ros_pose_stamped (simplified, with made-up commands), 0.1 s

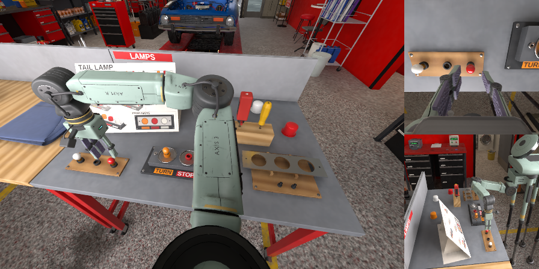R 525 386 90, 0 -1 -100, -1 -100 1, 45. Base. Head 8 45. Camera 237 11 512, 70 9 -71, 13 -99 0
pose: {position: {x: 0.5251, y: 0.3863, z: 0.0901}, orientation: {x: 1.000, y: -0.006, z: -0.001, w: 0.004}}
gripper: {position: 0.0448}
base: {forward: 0.0000, left: 0.0000, turn_left: 0.000}
head: {pan: 0.132, tilt: 0.785}

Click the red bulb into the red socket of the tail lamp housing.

pose: {position: {x: 0.5248, y: 0.3882, z: 0.0801}, orientation: {x: 1.000, y: -0.006, z: 0.001, w: 0.001}}
base: {forward: -0.0001, left: 0.0000, turn_left: 0.000}
head: {pan: 0.133, tilt: 0.785}
